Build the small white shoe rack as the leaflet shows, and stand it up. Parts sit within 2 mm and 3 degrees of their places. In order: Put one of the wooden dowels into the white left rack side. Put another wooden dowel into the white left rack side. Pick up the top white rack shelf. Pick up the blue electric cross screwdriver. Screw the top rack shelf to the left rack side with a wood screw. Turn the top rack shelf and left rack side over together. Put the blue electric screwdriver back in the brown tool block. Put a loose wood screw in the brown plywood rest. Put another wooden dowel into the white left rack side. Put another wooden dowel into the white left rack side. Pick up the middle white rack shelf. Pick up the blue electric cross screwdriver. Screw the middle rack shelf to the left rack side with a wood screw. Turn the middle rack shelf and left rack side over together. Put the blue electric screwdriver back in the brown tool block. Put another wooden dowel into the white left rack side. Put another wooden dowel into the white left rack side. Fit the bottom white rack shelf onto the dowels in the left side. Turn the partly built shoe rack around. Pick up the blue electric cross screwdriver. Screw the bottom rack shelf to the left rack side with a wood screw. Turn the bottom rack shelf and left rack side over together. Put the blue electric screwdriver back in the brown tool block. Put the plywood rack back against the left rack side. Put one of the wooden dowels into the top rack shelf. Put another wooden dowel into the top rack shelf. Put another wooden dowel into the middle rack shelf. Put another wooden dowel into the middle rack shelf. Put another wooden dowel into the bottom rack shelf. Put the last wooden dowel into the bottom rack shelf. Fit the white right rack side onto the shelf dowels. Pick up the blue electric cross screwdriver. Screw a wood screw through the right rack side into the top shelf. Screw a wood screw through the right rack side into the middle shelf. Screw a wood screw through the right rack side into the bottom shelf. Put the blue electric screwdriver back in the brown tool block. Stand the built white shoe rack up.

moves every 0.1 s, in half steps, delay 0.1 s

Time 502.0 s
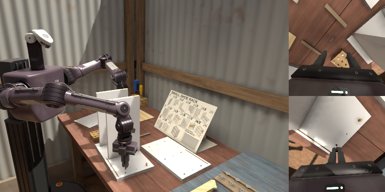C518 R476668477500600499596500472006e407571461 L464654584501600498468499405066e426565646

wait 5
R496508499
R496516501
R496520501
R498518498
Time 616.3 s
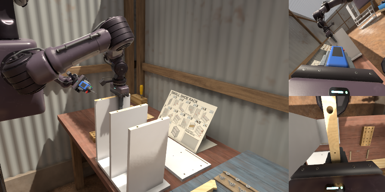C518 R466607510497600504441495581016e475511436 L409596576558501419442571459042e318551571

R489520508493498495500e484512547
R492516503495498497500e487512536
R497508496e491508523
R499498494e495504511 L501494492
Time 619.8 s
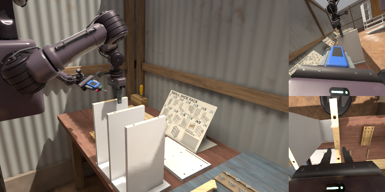C518 R465593512501600500441500581036e470504439 L428595576571505430433538436042e323548573

R502464498500500500500e484476502 L566524493478476558500
R504470499e480474503 L553532489482476559500
R504470497e480474503 L537538487488478560500
R499468496e484478502 L520542485492480562500
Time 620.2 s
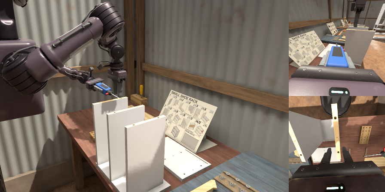C518 R465586512500600500441500581036e466498438 L440602575575528440438499421042e326543574

R497466496 L504542485498480561500
R499466496 L486544488505480562500
R499466496 L467542492510482561500
R499470496e482482502 L453538496514482561500
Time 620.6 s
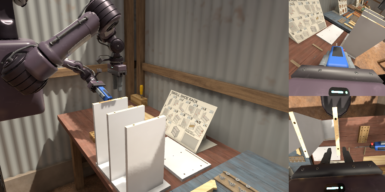C518 R465579512501600500441500581036e464494437 L438613573562562452458476413042e328538575

R497484496 L438530505518484560500
R497494496 L427520512524486557500
L416508522530486554500
L413498526531488552500
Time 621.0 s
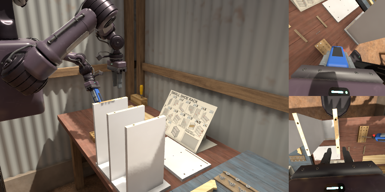C518 R465577512501600500441500581036e462492437 L423618576533590473480479404042e330533575

L415486530531492546500
L425480529530494538500
L441478522526494531500
L464480505519496524500
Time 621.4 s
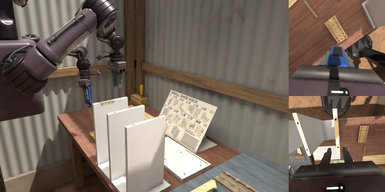C518 R465577512501600500441500581036e462492437 L408616582508599493489494401042e331529575

L504488469e541478502
L534498437503500504500
L544504423
L540512426
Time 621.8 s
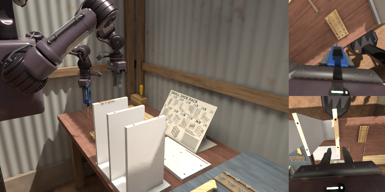C518 R465577512501600500441500581036e462492437 L409615575499600500490500400042e338525576

L534528441
L522538457
R498498498 L509524477
hold
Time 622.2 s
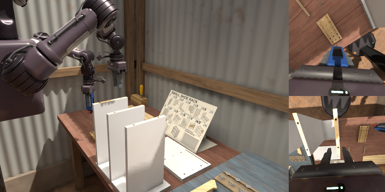C518 R465577512500600500441500581036e462492437 L416622564500600500490500400042e348526576

hold
hold
hold
hold
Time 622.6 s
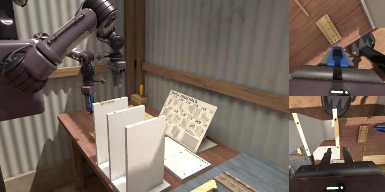C518 R465577512501600500441500581036e462492437 L416621564500600499490499400042e348526576

R501500496 L500498500
hold
hold
R497498494
hold
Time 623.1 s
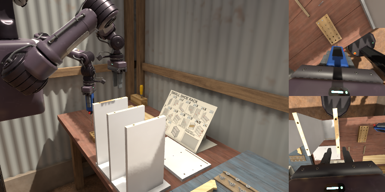C518 R466577512501600500441500581036e462492437 L416622564500600499490499400042e348527576

L500496498
B501502499
B503507497
B506513493
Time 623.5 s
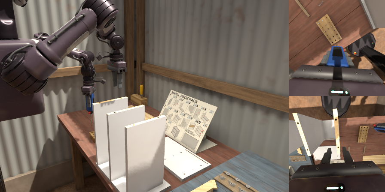C518 R465577512501600500441500581036e462492437 L416622564500600500490499400042e348527576

B509519490
B511525488
R498500502 B514530485
B517535482
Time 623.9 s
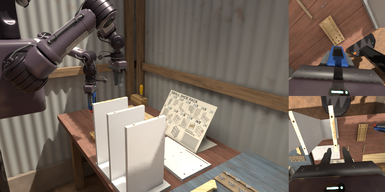C518 R466577519500600500444500583036e460492446 L419622573500600500487500401042e351527589

L498496498 B519540479
B520544477
B522547475
B525551474
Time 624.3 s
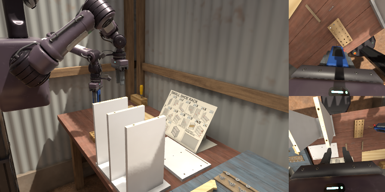C518 R467577532500600500449500586036e456492460 L424622589500600499480499402042e358527610

B526554472
B527557471
B528558470
B529559470
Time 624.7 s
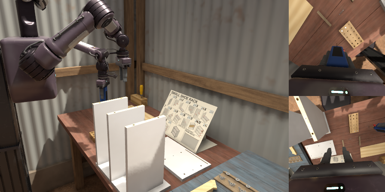C518 R471577549501600500457500590036e453492478 L432622610500600499472499404042e369527637

B529560469
B528559469
B528558469
B528557470
